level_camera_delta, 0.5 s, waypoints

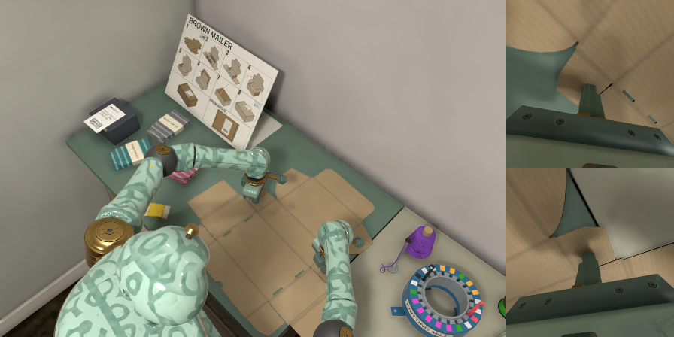R 224 1244 586, 0 100 0, 46 0 -89, 0. L 13 1244 842, 0 100 1, -36 1 -93, 0. Base. Camera 1258, 0 79 62, 100 0 0

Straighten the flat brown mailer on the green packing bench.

R486506487499479500500 L441506444499478502500 B500500500
